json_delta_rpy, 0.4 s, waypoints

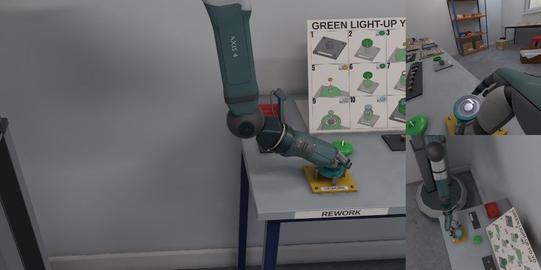R 670 -77 62, 63 42 -65, 56 -83 0, 40, tips 14 9 124, 15 83 125, 7 45 63. Camera 263 -808 627, 14 83 -53, 98 -17 -2

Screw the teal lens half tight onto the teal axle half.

{"arm": {"position": {"x": 3.6, "y": 1.0, "z": 2.3}, "rotation": {"roll": -17.9, "pitch": 23.8, "yaw": 17.9}, "grip": 0.46, "thumb": {"thumb_x": 0.5, "thumb_y": -3.3, "thumb_z": 0.0}, "index": {"index_x": 0.0, "index_y": 4.2, "index_z": -0.1}, "middle": {"middle_x": 0.0, "middle_y": -1.1, "middle_z": 10.2}}}
